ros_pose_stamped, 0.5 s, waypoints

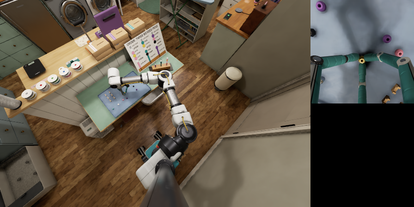R 681 -130 15, 0 0 -100, -2 100 0, 10, tips 0 -14 199, 8 5 198, -10 6 199. Base. Camera 129 -43 952, 27 -24 -93, -66 -75 0
pose: {position: {x: 0.6810, y: -0.1295, z: 0.0150}, orientation: {x: 0.011, y: -1.000, z: 0.001, w: 0.000}}
gripper: {position: 0.0102}
thumb: {thumb_x: 0.0000, thumb_y: -0.0136, thumb_z: 0.1988}
index: {index_x: 0.0084, index_y: 0.0048, index_z: 0.1980}
middle: {middle_x: -0.0096, middle_y: 0.0058, middle_z: 0.1986}
base: {forward: 0.0000, left: 0.0000, turn_left: 0.000}

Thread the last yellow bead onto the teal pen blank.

pose: {position: {x: 0.6803, y: -0.1610, z: 0.0564}, orientation: {x: 0.011, y: -1.000, z: 0.000, w: 0.000}}
gripper: {position: 0.0000}
thumb: {thumb_x: 0.0000, thumb_y: -0.0106, thumb_z: 0.1978}
index: {index_x: 0.0074, index_y: 0.0038, index_z: 0.1980}
middle: {middle_x: -0.0066, middle_y: 0.0029, middle_z: 0.1978}
base: {forward: 0.0001, left: -0.0001, turn_left: 0.000}
